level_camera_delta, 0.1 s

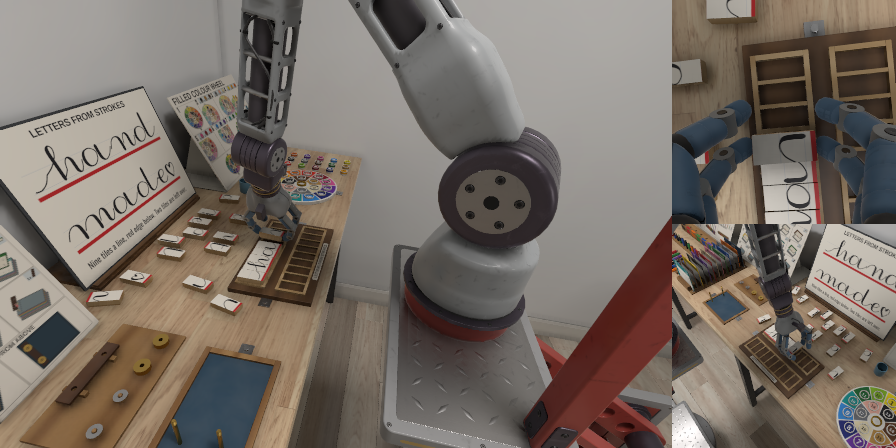R -106 464 696, 4 91 41, 97 6 -23, 51, tips 18 -34 146, 18 34 147, -18 35 146, -18 -35 147. Base. Camera 521, 5 54 84, 100 -9 0

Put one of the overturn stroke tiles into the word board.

R500511500499499501501t500499500i500500500m500498500r500503500 B500500500
